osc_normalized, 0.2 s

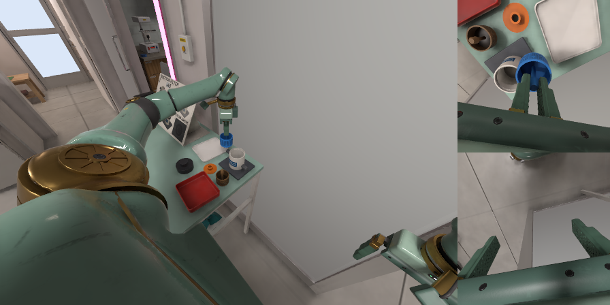R 395 -115 166, 0 0 -100, 0 100 0, 110. L 468 493 177, 0 1 -100, 66 75 1, 13. Base. Head 49 43. Camera 104 63 579, 48 55 -68, 75 -66 0

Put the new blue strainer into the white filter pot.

[0.000, 0.000, 0.000, 0.000, 0.000, 0.000, -1.00, 0.032, -0.255, 0.012, -0.004, -0.003, 0.001, 1.00, 0.000, 0.000, 0.000, 0.000, 0.000]
